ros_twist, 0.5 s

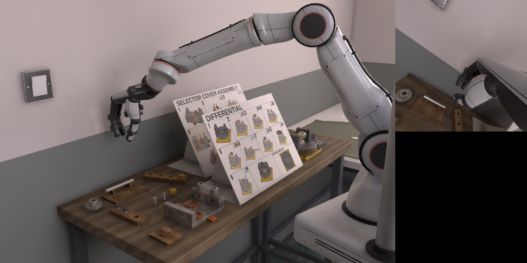R 714 392 1062, 20 3 -98, 96 21 20, 24, tips 21 44 177, 33 89 178, 9 89 178, -14 57 94, -30 56 85. Base. Camera -458 970 1457, 77 -57 -29, -60 -80 -2

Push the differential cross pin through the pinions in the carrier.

twist: {linear: {x: -0.001, y: 0.000, z: -0.105}, angular: {x: -0.01, y: 0.01, z: 0.00}}
gripper: {position: 0.024}
thumb: {thumb_x: 0.000, thumb_y: 0.000, thumb_z: 0.000}
index: {index_x: 0.000, index_y: 0.000, index_z: 0.000}
middle: {middle_x: 0.000, middle_y: 0.000, middle_z: 0.000}
ring: {ring_x: 0.000, ring_y: 0.000, ring_z: 0.000}
little: {little_x: 0.000, little_y: 0.000, little_z: 0.000}
cmd_vel: {linear: {x: 0.000, y: 0.000}, angular: {z: 0.000}}
